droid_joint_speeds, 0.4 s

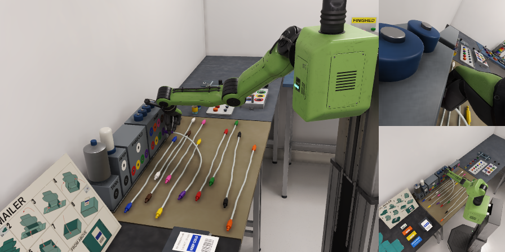R joints 29 38 53 -89 99, 463 -595 920, 11 3 -99, -48 -87 -7, 8, tips 14 35 124, 23 58 126, 6 56 125, -10 43 56. Torso joints 829. Base. Camera 591 1037 1720, -12 -89 -43, -99 16 -6

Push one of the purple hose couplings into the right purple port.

[0.17, -0.02, -0.21, 0.15, -0.03, 1.00, 0.012, 0.062, -0.061, -0.009, -0.037, -0.026, -0.003, -0.032, -0.026, 0.000, 0.000, 0.003, 0.000, 0.000, 0.000, -0.002]
